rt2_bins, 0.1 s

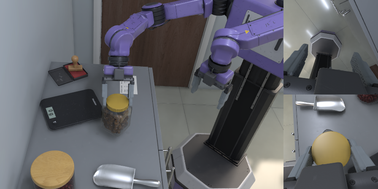R 692 -222 168, 39 42 -82, 74 -68 0, 76. L 489 -2 223, 0 0 -100, 0 -100 0, 94. Camera 1250 277 884, -60 -44 -67, -66 74 11

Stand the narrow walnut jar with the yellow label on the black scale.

0 130 109 128 128 128 121 63 128 128 128 128 128 128 0
